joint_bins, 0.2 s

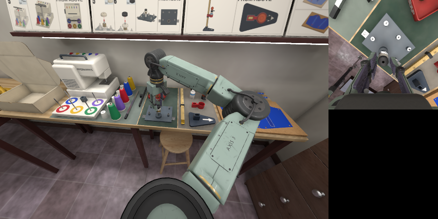R joints 46 101 -75 104 -76 101 -160, 695 65 106, 0 0 -100, 66 -75 0, 35. Torso joints 559. Camera 238 5 512, 72 4 -69, 6 -100 0

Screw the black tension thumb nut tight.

128 127 128 127 128 129 117 74 128
